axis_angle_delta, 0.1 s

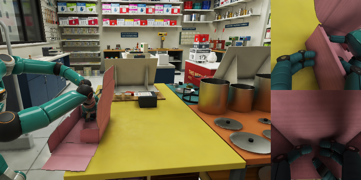R 584 74 836, 8 59 -80, -99 13 -1, 16, tips 0 -17 129, 12 16 130, -12 16 130. L 605 99 847, 42 -73 -53, -50 -68 54, 23, tips 0 30 130, 12 -9 130, -12 -10 129. Base. Camera 714 -809 1254, 9 95 -29, 100 -10 0

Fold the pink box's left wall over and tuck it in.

right position: 0.1 0.7 -0.1; rotation: 0.00 0.80 -0.60 0.1; gripper: 1.8; thumb: 0.0 -0.1 0.1; index: 0.0 0.1 0.1; middle: 0.0 0.1 0.1
left position: -0.2 -0.2 -1.3; rotation: 0.25 -0.95 -0.21 1.0; gripper: 0.9; thumb: 0.0 -0.6 -0.1; index: 0.0 0.1 0.0; middle: 0.0 0.2 0.1
base: 0.0 0.0 0.0
